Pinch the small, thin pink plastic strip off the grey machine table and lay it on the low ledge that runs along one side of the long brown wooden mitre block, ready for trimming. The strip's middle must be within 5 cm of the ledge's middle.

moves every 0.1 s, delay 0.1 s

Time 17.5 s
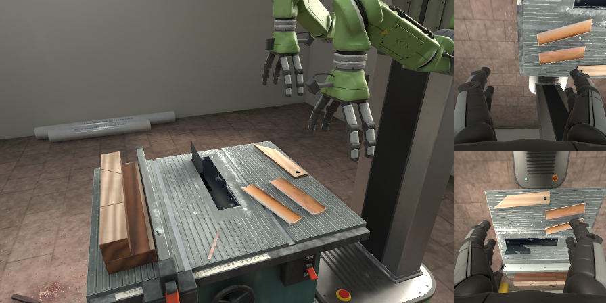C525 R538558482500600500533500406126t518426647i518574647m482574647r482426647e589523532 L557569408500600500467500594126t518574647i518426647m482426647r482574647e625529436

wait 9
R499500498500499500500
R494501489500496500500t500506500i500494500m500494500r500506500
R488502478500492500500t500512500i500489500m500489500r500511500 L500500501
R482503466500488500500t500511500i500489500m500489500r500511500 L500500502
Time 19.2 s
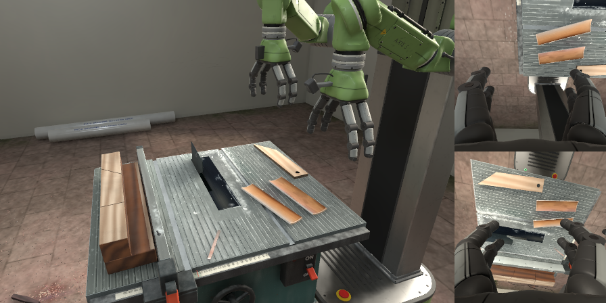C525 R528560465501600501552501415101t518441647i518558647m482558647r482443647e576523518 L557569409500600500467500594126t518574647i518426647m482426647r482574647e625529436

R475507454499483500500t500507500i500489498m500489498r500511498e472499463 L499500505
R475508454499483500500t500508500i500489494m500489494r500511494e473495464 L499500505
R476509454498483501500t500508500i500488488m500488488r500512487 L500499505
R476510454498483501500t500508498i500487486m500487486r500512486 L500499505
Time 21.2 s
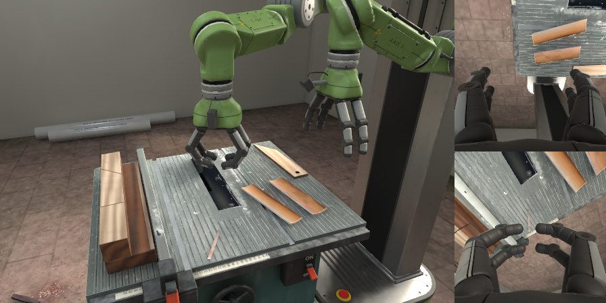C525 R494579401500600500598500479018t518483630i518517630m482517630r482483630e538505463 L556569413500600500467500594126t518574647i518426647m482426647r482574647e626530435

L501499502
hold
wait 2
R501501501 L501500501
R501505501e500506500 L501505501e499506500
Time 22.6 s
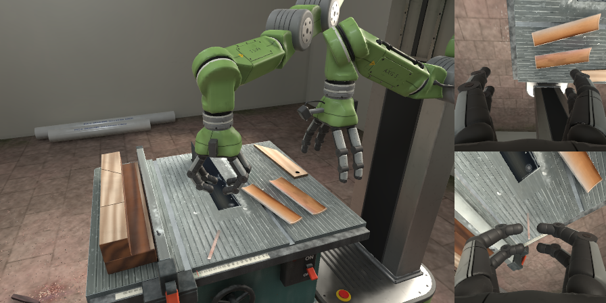C525 R494596401500600500598500479019t518482631i518518631m482518631r482482631e538519463 L556585413500600500467500594126t518574647i518426647m482426647r482574647e626545435

R500522502e500523500 L501523501e500524500
R501522501e500522500 L500522501e499523500
R501522501e500522499 L500522501e499523500
R501522501e500523500 L501522501e499523500
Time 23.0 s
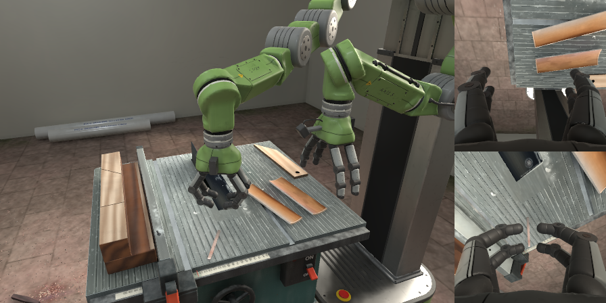C525 R494604401500600500598500479019t518482631i518518631m482518631r482482631e538529463 L556593413500600500467500594126t518574647i518426647m482426647r482574647e626555435

R500522501e500523500 L501523501e500523500
R501523501e500523500 L501523501e500524500
R501522501e500523500 L501522501e499523500
R501518501e500522500 L500518501e499521500
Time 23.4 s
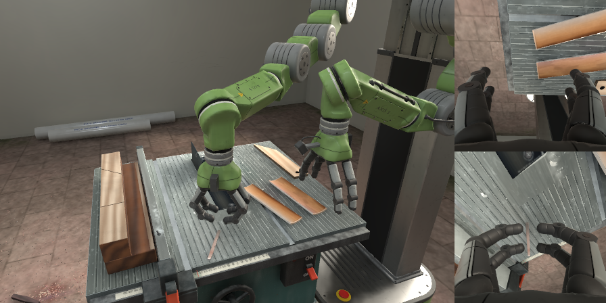C525 R494615401500600500598500479019t518482631i518518631m482518631r482482631e538539463 L556604413500600500467500594126t518574647i518426647m482426647r482574647e626564435

R500512501e500518501 L500513501e498515499
Le499509500
hold
R501499502
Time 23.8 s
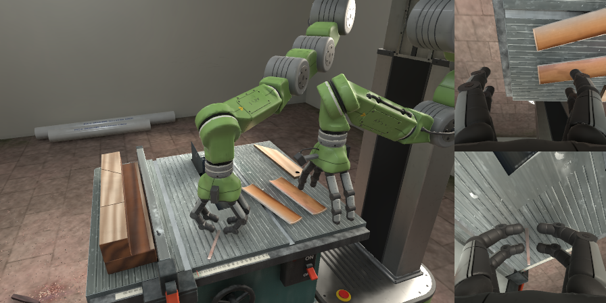C525 R494621400500600500598500479019t518482631i518518631m482518631r482482631e538546463 L556610413500600500467500594126t518574647i518426647m482426647r482574647e626571435

hold
hold
hold
R500501502
R500502504500499500500
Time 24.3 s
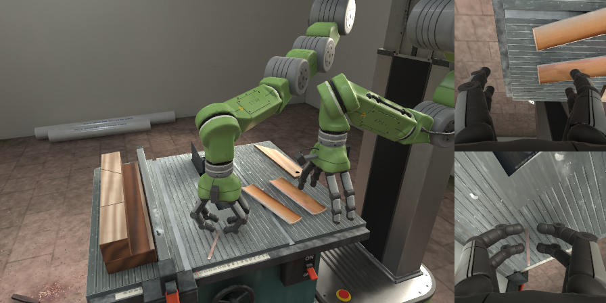C525 R494621401500600500598500479019t518482631i518518631m482518631r482482631e538546463 L556610413500600500467500594126t518574647i518426647m482426647r482574647e626571435

R500503506
R500503506
R500503506
R500503506
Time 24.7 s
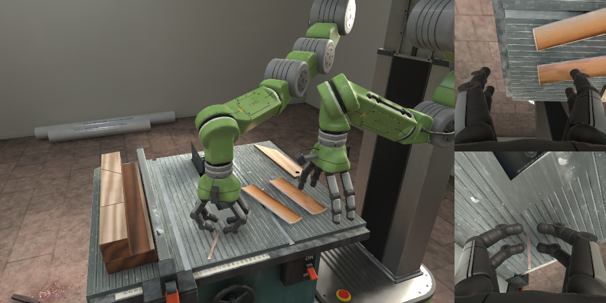C525 R493622402500600500598500480019t518482631i518518631m482518631r482482631e538548464 L556610413500600500467500594126t518574647i518426647m482426647r482574647e626571435

R500502505500499501500
R500503505
R500504504
R499505503
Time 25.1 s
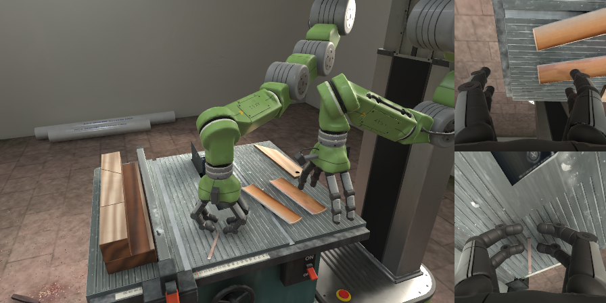C525 R493624404500600500598500481019t518482631i518518631m482518631r482482631e539550466 L556610413500600500467500594126t518574647i518426647m482426647r482574647e626571435

R500505502
R501505501
R501505501
R501507501
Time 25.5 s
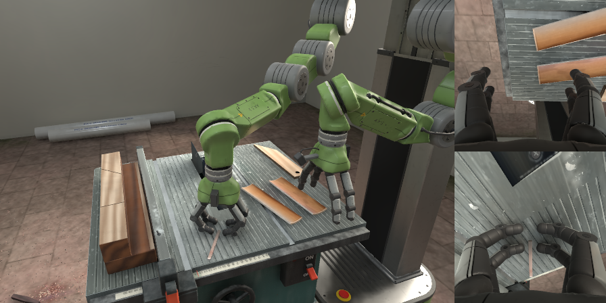C525 R493625404499600500598501481019t518483630i518517630m482517630r482482630e538551466 L556610413500600500467500594126t518574647i518426647m482426647r482574647e626571435

R501499501
hold
hold
hold
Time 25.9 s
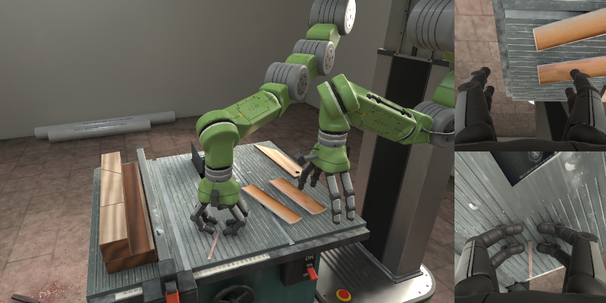C525 R493625404500600500598500481019t518483631i518518630m482518630r482482630e538551466 L556610413500600500467500594126t518574647i518426647m482426647r482574647e625571435

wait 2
R501499501
R501498501t500503500i500497500m500497500r500503500
Rt500506500i500495500m500495500r500505500
Ri500495500r500505500
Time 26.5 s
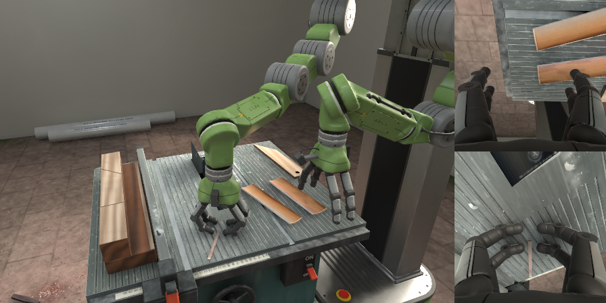C525 R493625404500600500598500481018t518483631i518517631m482517631r482483631e539551466 L556610413500600500467500594126t518574647i518426647m482426647r482574647e626571435

Rt500504500i500495500m500495500r500505500
Rt500503500i500495500m500495500r500505500
Rt500503500i500495500m500495500r500505500
Rt500503500i500495500m500495500r500505500
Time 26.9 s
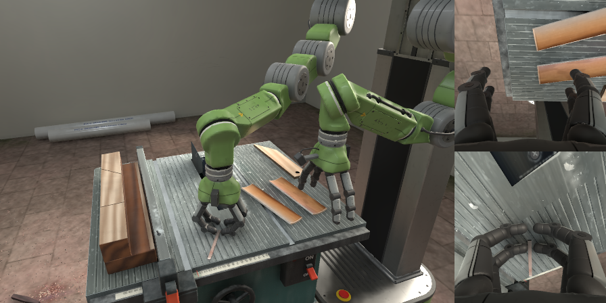C525 R493625404500600500598501481006t518489631i518511631m482511631r482489631e539551466 L556610413500600500467500594126t518574647i518426647m482426647r482574647e626571435

Rt500504500i500495500m500495500r500505500
R500498502t500504500i500496500m500500499r500500499
R500496502t500502500i500499500m500499499r500501499
R501491501t500501498i500497497m500496497r500505497
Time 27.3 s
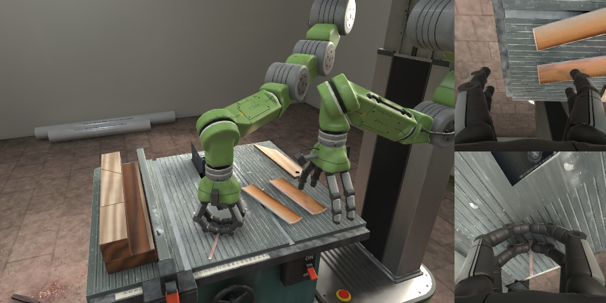C525 R493624404499600500598501481000t518493631i518507631m482509632r482492632e539551466 L556610413500600500467500594126t518574647i518426647m482426647r482574647e626571435

R501483501t500500498i500497497r500505498
R501478501i500497498
R500483501r500504498
hold
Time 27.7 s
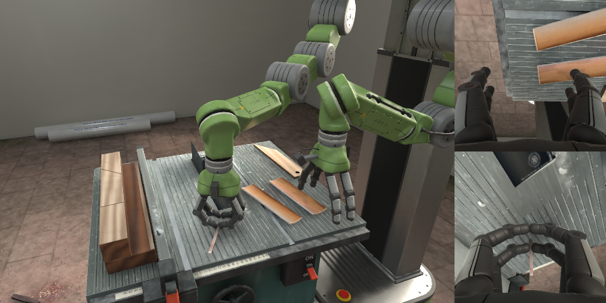C525 R493619404499600500598501481000t518492630i518506630m482509631r482492631e539550466 L556610413500600500467500594126t518574647i518426647m482426647r482574647e626571435

hold
hold
R501499501
hold
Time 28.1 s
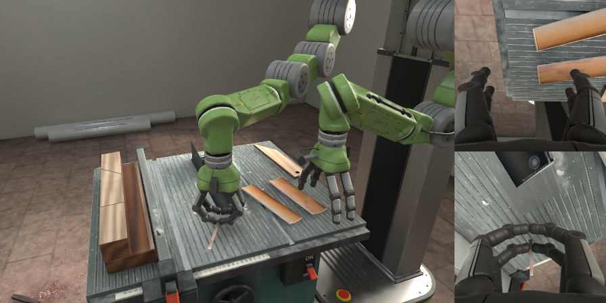C525 R493617404500600500598500481000t518492630i518506630m482509631r482492631e539549466 L556610413500600500467500594126t518574647i518426647m482426647r482574647e626571435

R496495504500499501500
R487489509501496503500
R477483515503493505500
R469481521504491507500
R463480524505490508500
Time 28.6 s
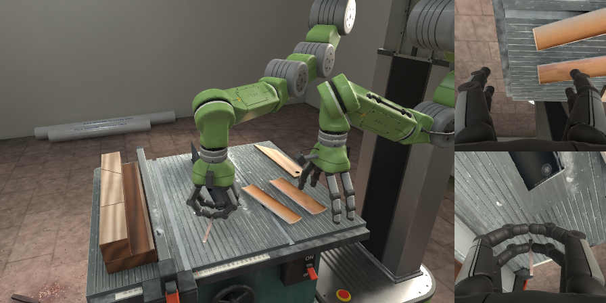C525 R488614407496600502599504486000t518492630i518506630m482509631r482492631e538548467 L556610413500600500467500594126t518574647i518426647m482426647r482574647e626571435

R461482525505490508500
R460483525505490509500
R459485526505489509500
R459488527505489509500
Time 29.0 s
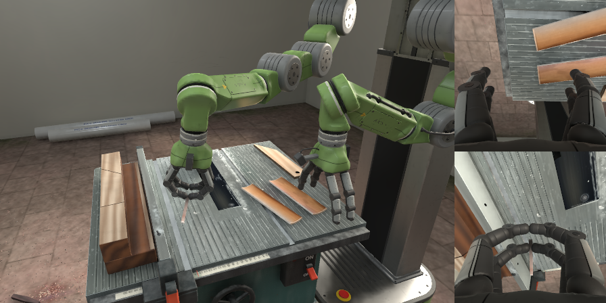C525 R474607416486599507599514499000t518492630i518506630m482509631r482492631e533545470 L556610413500600500467500594126t518574647i518426647m482426647r482574647e626571435

R459489527505489509500
R459492527505490509500
R459494527505490509500
R461499525505490508500
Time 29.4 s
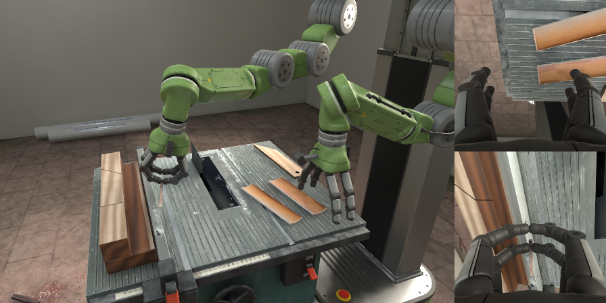C525 R454602428471595510595527518000t518492630i518506630m482509631r482492631e528543474 L556610413500600500467500594126t518574647i518426647m482426647r482574647e626571435

R463503523504492507500
R471507519502494505500
R480510513501497503500
R489509508
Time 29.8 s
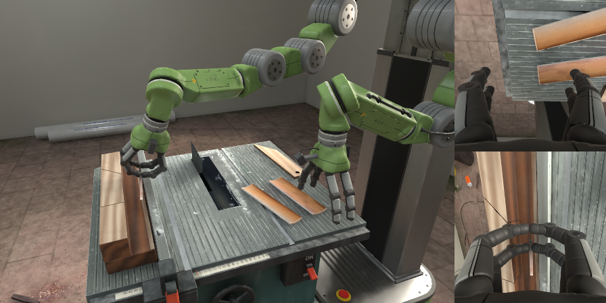C525 R440603436462592512590533529000t518492630i518506630m482509631r482492631e523543478 L556610413500600500467500594126t518574647i518426647m482426647r482574647e626571435

hold
hold
hold
hold
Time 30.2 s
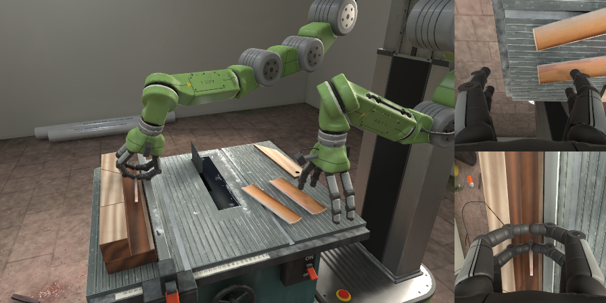C525 R435606439460591512589535531000t518492630i518506630m482509631r482492631e522543478 L556610413500600500467500594126t518574647i518426647m482426647r482574647e626571435

R501500501
hold
R503504502
R505507502
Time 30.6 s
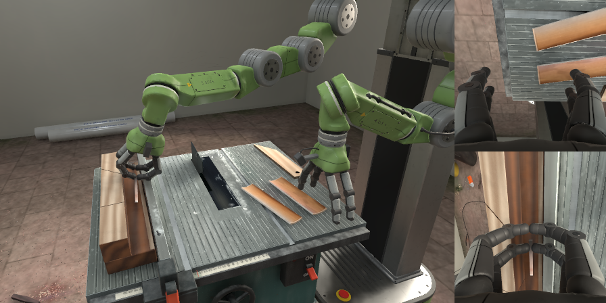C525 R436606439460591512589535531000t518492630i518506630m482509631r482492631e522543479 L556610413500600500467500594126t518574647i518426647m482426647r482574647e626571435

R505507502
R502504501
Rt500499500i500501500m500498499r500502499
Rt500496500i500505500m500502499r500498499
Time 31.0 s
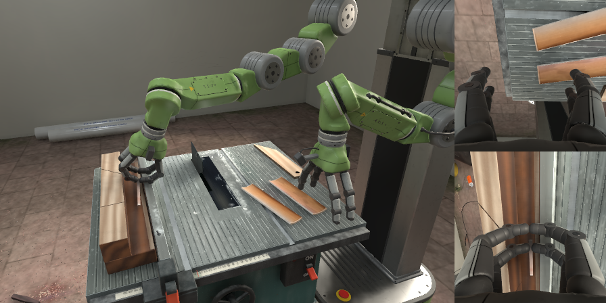C525 R437609439460591512589535531000t518492630i518506630m482509631r482492631e523546479 L556610413500600500467500594126t518574647i518426647m482426647r482574647e626571435

Rt500494501i500508501m500505500r500495500
Rr500494500
hold
Rt500499500i500502500r500498500
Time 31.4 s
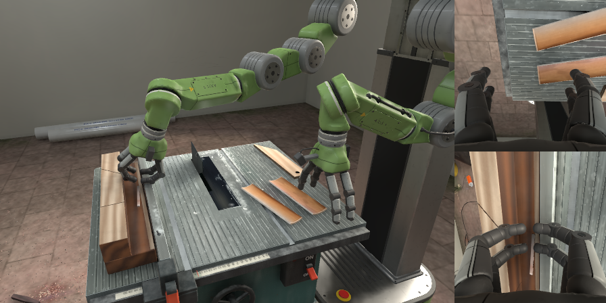C525 R437609439460591512589535531010t518487631i518513631m482513631r482487631e523546479 L556610413500600500467500594126t518574647i518426647m482426647r482574647e626571435

hold
R502498501
R505490500
R509481498t500498500i500502500m500502500r500498500
R514468496t500494500i500506500m500506500r500494500
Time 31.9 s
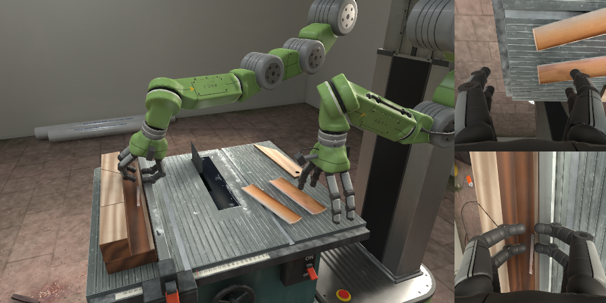C525 R437608439460591512589535531012t518486631i518514631m482514631r482486631e523546479 L556610413500600500467500594126t518574647i518426647m482426647r482574647e626571435

R518460496i500506500e511492500 Le499501500
R519457495
R518461496500501500500
R514470497
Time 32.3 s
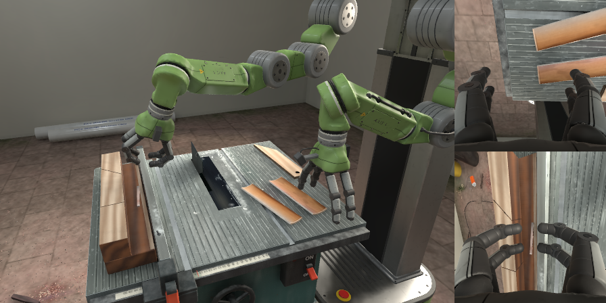C525 R444593437460591511588535531023t518480631i518519631m482519631r482481631e528544479 L556609413500600500467500594126t518574647i518426647m482426647r482574647e625571435

R510478498
R505488499
hold
R501499501
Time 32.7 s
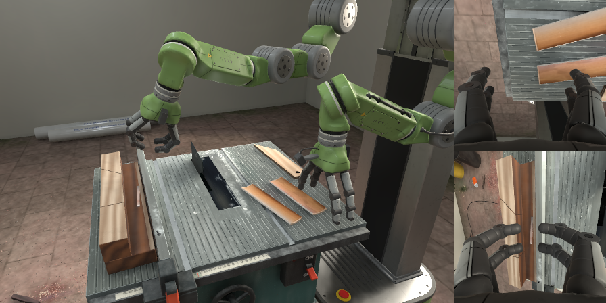C525 R448584436460591512589535530024t518480631i518520631m482520631r482480631e530541479 L556610413500600500467500594126t518574647i518426647m482426647r482574647e625571435

hold
hold
hold
hold
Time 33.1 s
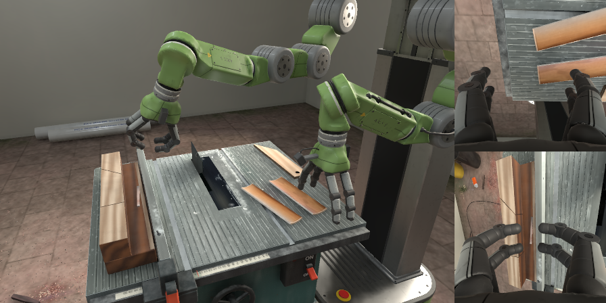C525 R448584436460591512589535530024t518480631i518520631m482520631r482480631e530541479 L556610413500600500467500594126t518574647i518426647m482426647r482574647e625571435

hold
hold
hold
hold
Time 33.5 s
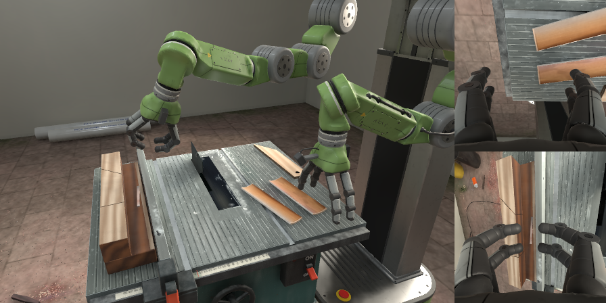C525 R448584436460591512589535530024t518480631i518520631m482520631r482480631e530541479 L556610413500600500467500594126t518574647i518426647m482426647r482574647e625571435

done
